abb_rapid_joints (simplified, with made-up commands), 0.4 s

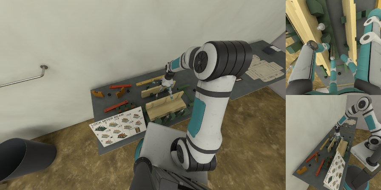R joints -19 31 110 1 38 48, 535 162 224, 0 1 -100, 86 -51 0, 46, tips 0 -31 147, 111 -35 131, 18 25 147, -18 25 147, -110 -36 131. Torso joints 820. Base. Camera 7 207 949, 48 14 -86, 29 -96 0
MoveAbsJ [-18.5,31.2,110.1,0.8,38.3,48.3], v10, fine, tool0;
g_MoveTo 45.7;
Set_thumb [0.0,-31.1,146.6];
Set_index [110.6,-35.5,131.4];
Set_middle [17.9,25.1,147.0];
Set_ring [-18.3,24.6,146.6];
Set_little [-110.4,-35.9,131.4];
Set_torso [819.7];
Set_base [0.0,0.0,0.0];

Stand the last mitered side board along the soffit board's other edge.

MoveAbsJ [-19.4,35.1,103.1,0.3,41.6,80.7], v100, fine, tool0;
g_MoveTo 45.6;
Set_thumb [0.0,-31.4,146.6];
Set_index [113.9,-36.5,127.9];
Set_middle [17.9,25.2,147.0];
Set_ring [-17.8,24.2,146.5];
Set_little [-113.9,-36.9,127.9];
